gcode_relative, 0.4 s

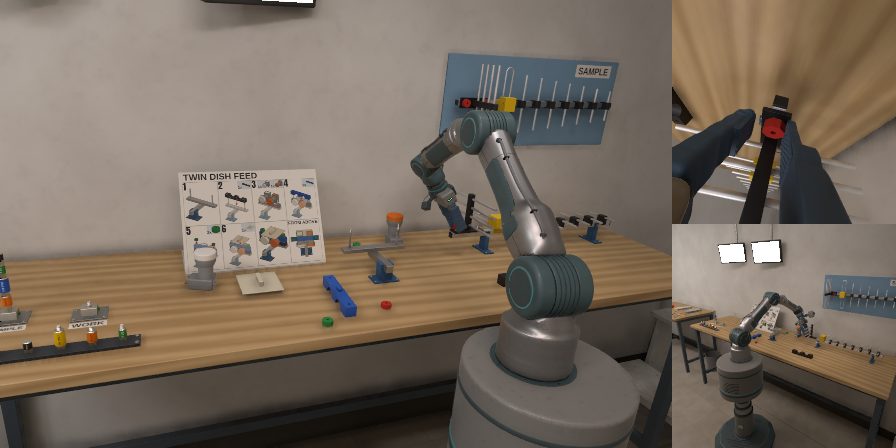R 545 -468 99, -23 -48 -85, 89 -45 0, 36. Base. Camera -313 943 631, 67 -67 -33, -69 -72 5

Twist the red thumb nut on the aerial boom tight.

G91 G1 X1.9 Y-1.5 Z-0.6
